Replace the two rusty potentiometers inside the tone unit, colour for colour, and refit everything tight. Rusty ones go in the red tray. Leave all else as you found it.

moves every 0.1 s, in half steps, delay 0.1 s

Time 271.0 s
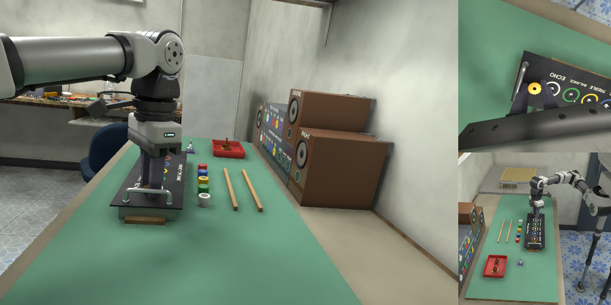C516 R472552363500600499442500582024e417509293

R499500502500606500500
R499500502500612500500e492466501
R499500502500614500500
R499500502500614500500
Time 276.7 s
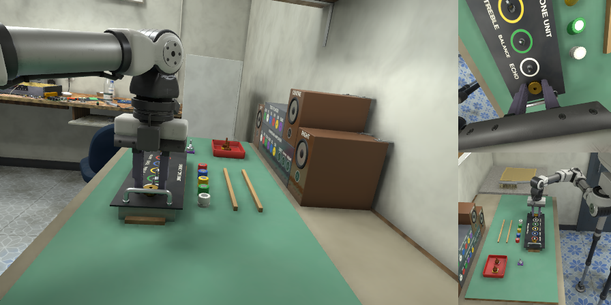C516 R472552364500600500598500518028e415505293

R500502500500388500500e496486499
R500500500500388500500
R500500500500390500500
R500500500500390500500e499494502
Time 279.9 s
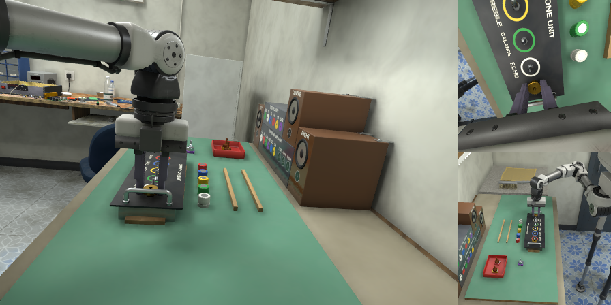C516 R472552363500600500600500504024e413493294

R499502502498612499500
R499502502498612499500e497492500
R499502502498610499500
R499502502500610497500e500506497
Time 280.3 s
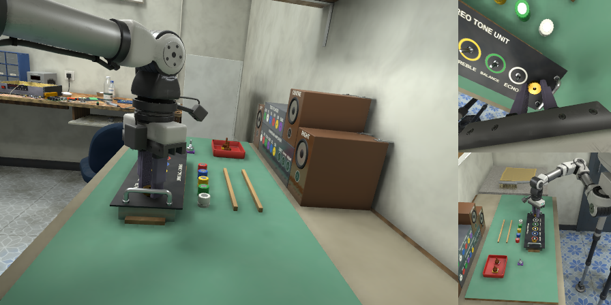C516 R472552363500600500571500430024e412488296

R499502502500612497500e500506497
R499502502500612500500
R497502500500612500500e500502500
R497502500500612500500e500502500
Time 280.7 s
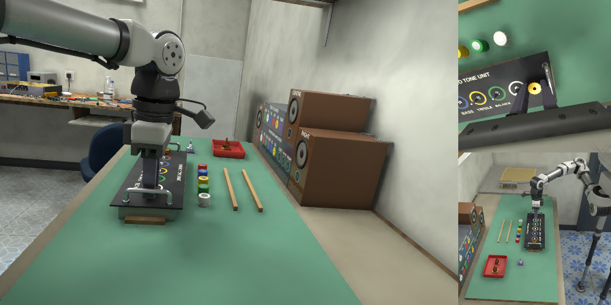C516 R473552363500600500499500400024e411487296

R499500502500610500500e502512497
R499500502498610499500e503504500
R499500502498612499500
R499502502500612500500e500500500
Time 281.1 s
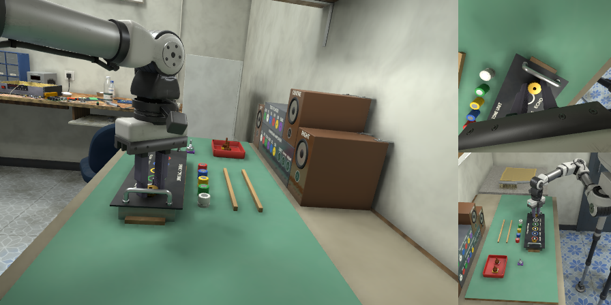C516 R473552363500600500427500432024e411489295

R499502502500612500500e501506498
R499502502500610500500
R499502502500596500500
R499502502500576500500
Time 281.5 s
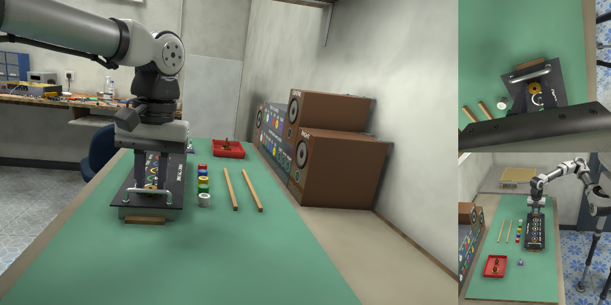C516 R472552363500600500400500505024e411486296

R499502502500548500500
hold
hold
R499500502500500500510
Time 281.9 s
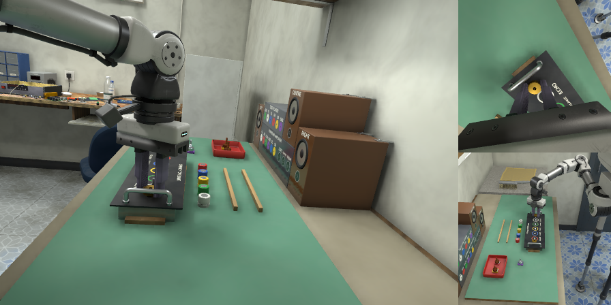C516 R472552363500600500406500533024e410482298

R499500502500500500505
hold
hold
hold
R500500500
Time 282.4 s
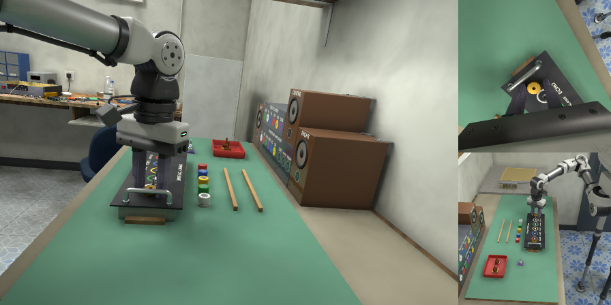C516 R472552364500600500406500534031e410482298

R500500500500498500500
R500500500500468500500
R500500500500428500500
R500500500500400500500e508542486
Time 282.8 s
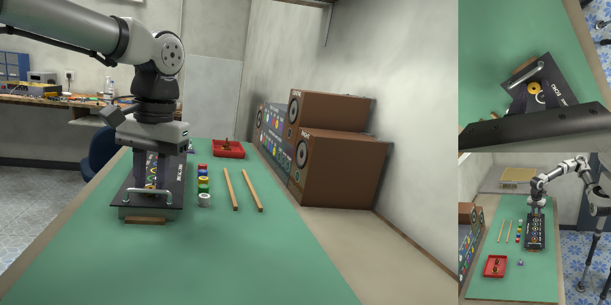C516 R472552364500600500402500518029e410483297

R500502500500390500500
R500502500500388500500
R498500499500388500500
R500500500500386500500
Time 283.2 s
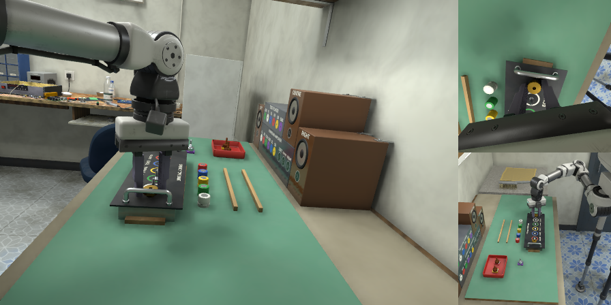C516 R472552364500600500419500442029e412491295

R500500500499386502500
R500500500499386502500
R501500498500386500500
R501500498502386501500e508538496
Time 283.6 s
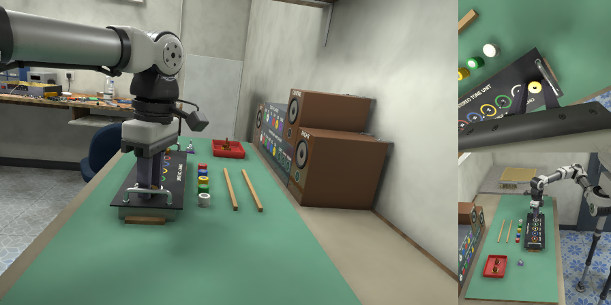C516 R472552364500600499489499401029e414498294

R500500500502386501500
R502500501500386500500
R504500501500386500500
R509500504503384500500e503500502
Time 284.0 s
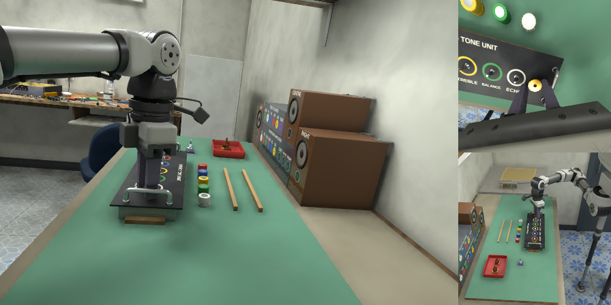C516 R471552363500600499565499424029e415505293

R508500506504382501500e498496499
R505500506503382502500e504506501
R502500501502384501500e504516501
R500502500502384501500e497492500
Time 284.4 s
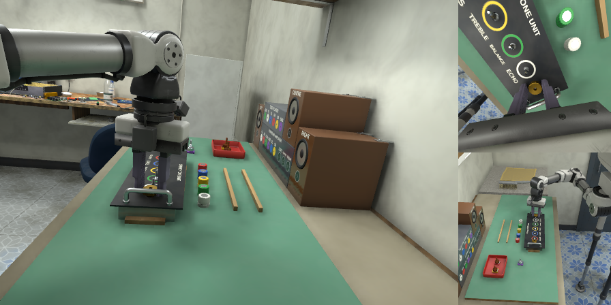C516 R472552364500600500600500497029e416505293

R500500500502384501500
R498500499500386500500
R500500500500386500500e501510498
R500500500500386500500e496486499
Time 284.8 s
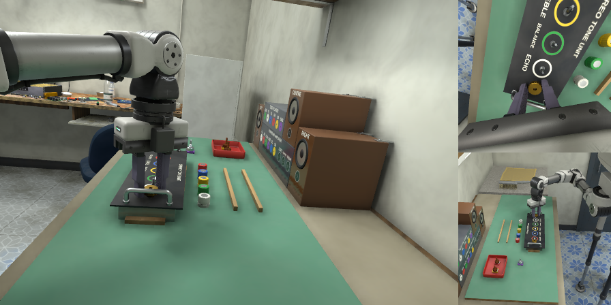C516 R472552364500600500569500573029e415507293

R500500500499386502500
R500500500499386502500
R501500498502386501500
R500500500502390501500
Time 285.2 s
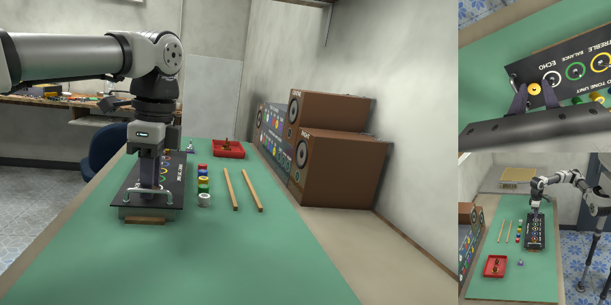C516 R472552364500600500492500600029e416507293

R500500500500400500500
R504500501500432500500
R508500503500470500500
R509500504501492498500
